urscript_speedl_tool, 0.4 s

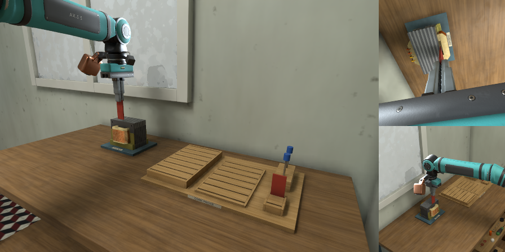R -251 123 811, 0 100 0, -50 0 -87, 2. Camera 324, 0 27 96, 100 -1 0

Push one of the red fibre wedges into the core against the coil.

speedl(in_tool([-0.001, 0.000, 0.028, 0.00, 0.00, 0.00]), a=5)
rq_move(255)
